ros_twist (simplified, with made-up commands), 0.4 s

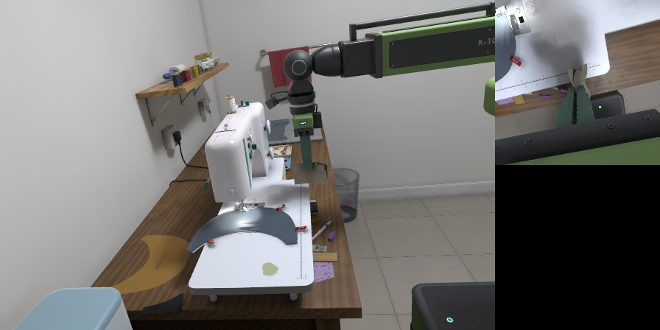R 616 34 898, 0 -1 -100, -2 -100 1, 3. Camera 602 919 1253, 18 -92 -35, -98 -14 -15

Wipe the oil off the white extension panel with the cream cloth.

twist: {linear: {x: 0.035, y: 0.232, z: 0.000}, angular: {x: 0.00, y: 0.00, z: 0.02}}
gripper: {position: 0.006}
